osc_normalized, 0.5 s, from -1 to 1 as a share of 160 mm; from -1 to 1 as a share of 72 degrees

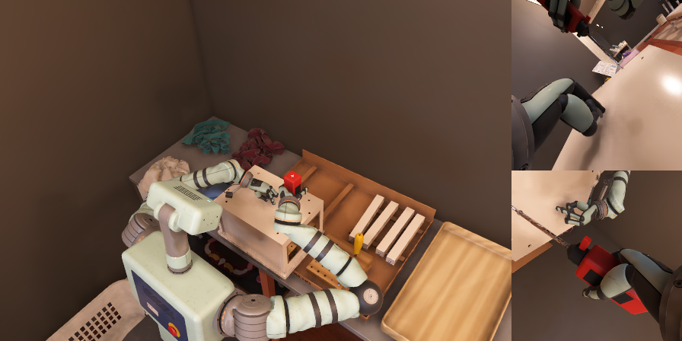R 496 -76 423, 96 -7 -26, 7 100 0, 13, tips 11 19 106, 19 50 100, 4 40 97. L 508 62 244, 16 -45 -88, -29 83 -48, 0, tips 18 -37 67, 14 -41 105, 5 -37 62. Base. Camera -223 -627 1373, 50 52 -69, 65 -75 -9

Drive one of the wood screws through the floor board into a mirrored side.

[0.001, -0.002, -0.088, 0.000, 0.000, 0.000, 1.00, 0.000, 0.000, 0.000, 0.000, 0.000, 0.000, 0.000, 0.000, 0.000, 0.002, -0.001, -0.001, 0.000, 0.000, 0.000, 1.00, 0.000, 0.000, 0.000, 0.000, 0.000, 0.000, 0.000, 0.000, 0.000, 0.000, 0.000, 0.000]
